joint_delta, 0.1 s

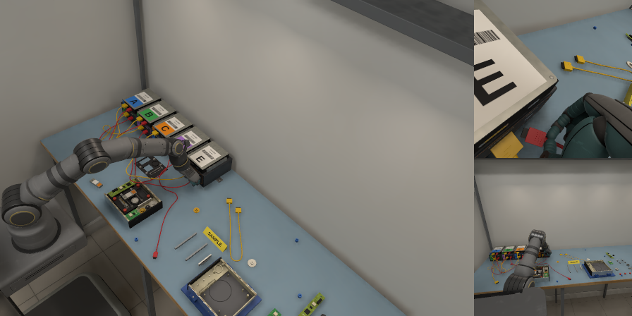R joints 24 53 20 70 138 -49 -82, 615 -140 36, 16 32 -93, 15 -94 -30, 0, tips 13 31 90, 16 42 92, 6 38 54. Torso joints 563. Base. Camera -49 -870 1203, 55 43 -72, 69 -72 10

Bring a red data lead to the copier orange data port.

R500500498500502500508501t502505498i501495497m500500500 B500500500
